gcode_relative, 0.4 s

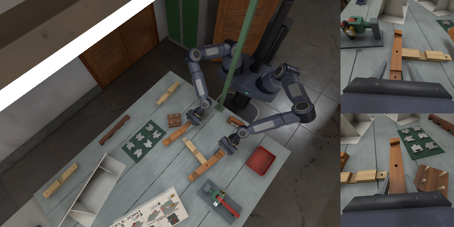R 678 -149 69, 75 -20 -63, -26 -97 0, 40. L 713 131 77, 75 -20 -62, -26 -97 0, 59. Base. Camera 1065 153 1251, -31 -34 -89, -62 78 -8

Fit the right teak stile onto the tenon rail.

T1 G91 G1 X0.5 Y-0.4 Z-6.6 A0.0 B0.0 C0.0 S29.9
T2 G91 G1 X6.7 Y-0.8 Z-4.8 A0.2 B0.0 C0.0 S58.9
